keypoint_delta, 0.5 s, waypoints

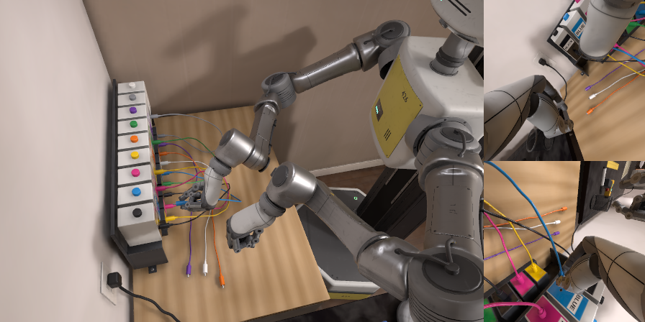R -133 808 461, -86 52 0, 22 35 -91, 1, tips 16 38 134, 17 61 136, 7 48 68, -11 46 60. L 40 770 320, 6 97 -25, 97 0 24, 12, tips 15 -31 134, 16 -70 136, 6 -47 80, -11 -43 71. Base. Camera 966, 4 79 61, 100 -4 0

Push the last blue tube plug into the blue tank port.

R466507495502501494500498502t505526490i505473488m500500500r500500500 L500500500496500499505500501t500500500i500500500m500500500r500500500 B500500500
